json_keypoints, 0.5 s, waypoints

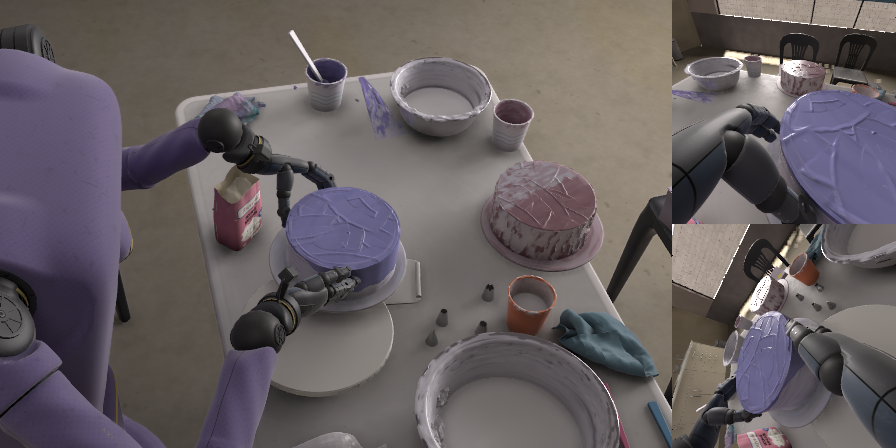R 506 17 192, -3 100 -7, 83 -1 -56, 26, tips 51 88 64, 26 130 85, 7 130 85. L 533 170 147, 29 -59 -76, -80 -59 15, 83, tips 15 10 104, 26 -94 106, 7 -94 106. Camera 375 -972 1326, 12 68 -73, 99 -14 4
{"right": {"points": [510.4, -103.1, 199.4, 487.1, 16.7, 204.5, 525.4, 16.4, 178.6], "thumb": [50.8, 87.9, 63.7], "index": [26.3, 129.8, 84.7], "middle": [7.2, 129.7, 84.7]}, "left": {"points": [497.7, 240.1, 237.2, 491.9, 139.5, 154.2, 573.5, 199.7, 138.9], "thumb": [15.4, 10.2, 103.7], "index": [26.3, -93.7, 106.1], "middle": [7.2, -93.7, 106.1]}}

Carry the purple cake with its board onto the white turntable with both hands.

{"right": {"points": [454.4, -197.6, 182.2, 435.4, -78.9, 196.1, 461.0, -76.8, 178.7], "index": [26.3, 123.0, 92.0], "middle": [7.2, 123.6, 91.5]}, "left": {"points": [468.6, 147.3, 228.2, 455.4, 49.3, 145.9, 535.3, 94.5, 131.8], "thumb": [22.6, 6.1, 103.9], "index": [26.3, -79.7, 108.1], "middle": [7.2, -91.8, 106.6]}}
